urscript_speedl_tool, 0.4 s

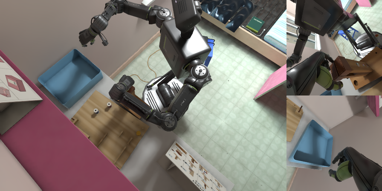R -341 952 715, -15 94 31, -90 0 -43, 10, tips 15 28 124, 15 64 125, 6 43 74, -10 40 66, -21 39 60. L -97 1006 446, -27 94 21, -64 -1 -76, 46, tips 15 -5 124, 15 -88 125, 7 -43 74, -10 -41 65, -21 -39 59. Base. Camera 1261, 1 93 36, 100 -1 0

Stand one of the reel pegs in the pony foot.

speedl(in_tool([0.000, 0.000, 0.000, 0.00, 0.00, 0.00]), a=5) # right
rq_move(224) # right
set_thumb([0.000, 0.000, 0.000]) # right
set_index([0.000, 0.000, 0.000]) # right
set_middle([0.000, 0.000, 0.000]) # right
set_ring([0.000, 0.000, 0.000]) # right
set_little([0.000, 0.000, 0.000]) # right
speedl(in_tool([-0.040, 0.001, -0.112, 0.00, 0.00, 0.00]), a=5) # left
rq_move(133) # left
set_thumb([0.000, 0.000, 0.000]) # left
set_index([0.000, 0.000, 0.000]) # left
set_middle([0.000, 0.000, 0.000]) # left
set_ring([0.000, 0.003, 0.003]) # left
set_little([0.000, 0.000, 0.000]) # left
set_base([0.000, 0.000, 0.000])
